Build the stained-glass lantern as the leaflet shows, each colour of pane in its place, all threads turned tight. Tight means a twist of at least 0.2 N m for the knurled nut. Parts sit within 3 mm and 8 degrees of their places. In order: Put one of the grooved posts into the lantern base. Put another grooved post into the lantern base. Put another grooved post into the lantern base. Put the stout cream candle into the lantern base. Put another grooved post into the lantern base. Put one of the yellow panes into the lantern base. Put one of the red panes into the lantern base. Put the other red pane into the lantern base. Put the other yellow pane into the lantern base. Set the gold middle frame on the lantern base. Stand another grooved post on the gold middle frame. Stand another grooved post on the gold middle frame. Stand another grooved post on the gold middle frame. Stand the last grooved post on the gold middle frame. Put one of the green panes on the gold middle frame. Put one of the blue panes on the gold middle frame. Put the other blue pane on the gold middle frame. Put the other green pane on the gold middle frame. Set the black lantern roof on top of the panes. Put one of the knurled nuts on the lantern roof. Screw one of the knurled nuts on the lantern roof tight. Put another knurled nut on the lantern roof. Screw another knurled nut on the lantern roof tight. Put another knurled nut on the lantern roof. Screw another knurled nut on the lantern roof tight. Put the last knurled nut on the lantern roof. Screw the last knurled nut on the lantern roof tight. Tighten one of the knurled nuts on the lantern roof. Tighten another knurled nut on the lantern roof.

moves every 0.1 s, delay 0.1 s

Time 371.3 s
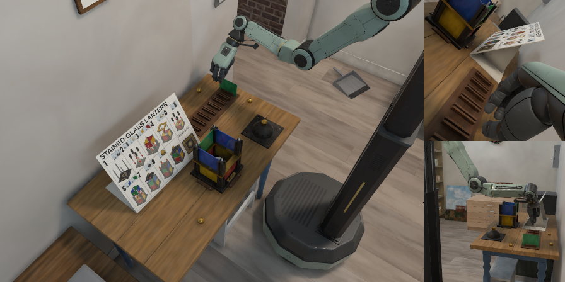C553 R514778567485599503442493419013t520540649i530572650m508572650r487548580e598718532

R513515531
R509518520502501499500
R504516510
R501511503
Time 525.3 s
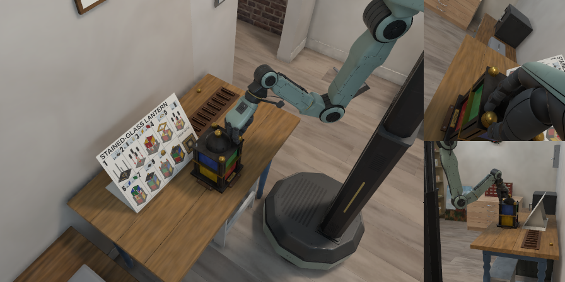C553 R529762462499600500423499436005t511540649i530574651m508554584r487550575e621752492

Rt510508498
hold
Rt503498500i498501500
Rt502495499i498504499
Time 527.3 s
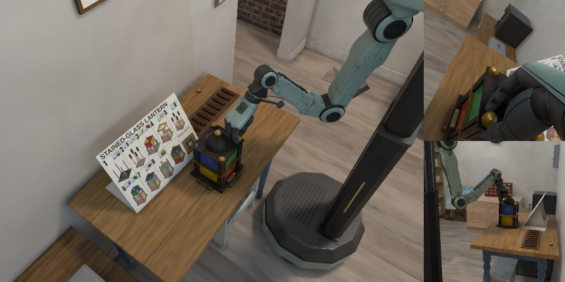C553 R529762462499600500423499436006t512540649i527574651m508554584r487550575e621752492

Rt508508498i497491498
Rt504500500i499500500
Rt502497500i500503500
Rt501496500i499504500
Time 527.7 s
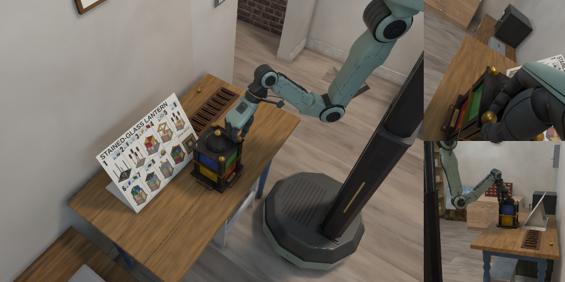C553 R529762462499600500423499436010t520537649i521576651m508554584r487550575e621752492

Rt497497499i503503499
Rt489500500i509500500
Rt484505500i515495500
Rt485508500i514492500
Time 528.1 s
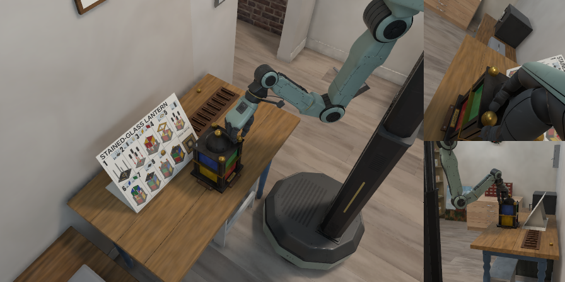C553 R529762462499600500423499436015t517533649i525580650m508554584r487550575e621752492

Rt492509499i507492499
Rt501509499i500491499
Rt507510499i495491498
Rt508508499i495491498
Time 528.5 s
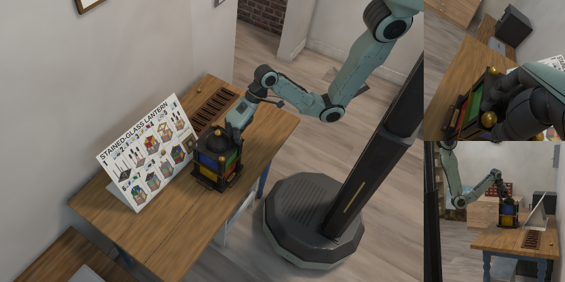C553 R529762462499600500423499436000t503543648i537570650m508554584r487550575e621752492

Rt507504500i495494498
Rt508504500
Rt509503500i494495498
Rt511503499i494495498
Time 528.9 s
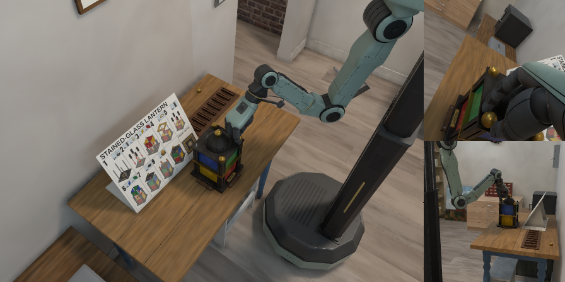C553 R529762462499600500423499436000t506544649i534570651m508554584r487550575e621752492

Rt512504498i493495497
Rt512505498i493494497
Rt511507498i493492497
Rt510508498
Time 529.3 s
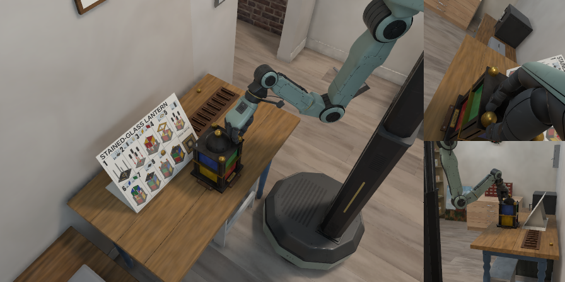C553 R529762462499600500423499436007t514539649i527575651m508554584r487550575e621752492

Ri498491498
Rt503498499i498502500
Rt502495500i499504500
Rt500496500i501504500
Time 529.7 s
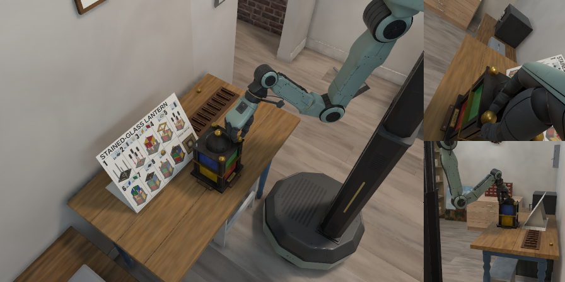C553 R529762462499600500423499436010t520536649i521576651m508554584r487550575e621752492

Rt493499500i507501500
Rt485503500i513497500
Rt483508500i515493500
Rt489509499i510492499
